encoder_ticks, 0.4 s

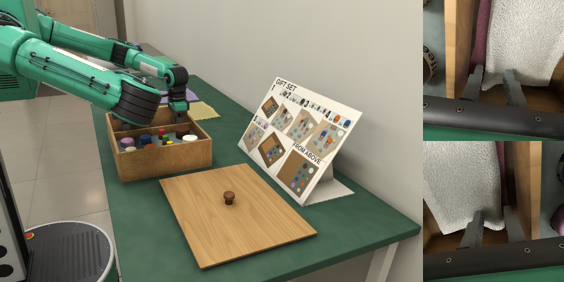R joints 68 35 -96 125 -116 85 -88, 393 -94 54, 0 0 -100, 1 -100 0, 30. L joints 69 3 -86 73 -111 87 70, 591 -92 54, 0 0 -100, 0 100 0, 30. Torso joints 673. Base. Camera 278 -1217 544, 34 84 -42, 93 -37 1
2817,2444,954,3469,724,3019,1043,30,2837,2079,1069,2880,789,3037,2848,30,673,0,0,2048

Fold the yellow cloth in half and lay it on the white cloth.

2827,2446,962,3478,737,3028,1046,30,2845,2080,1074,2888,795,3047,2852,30,673,0,0,2048
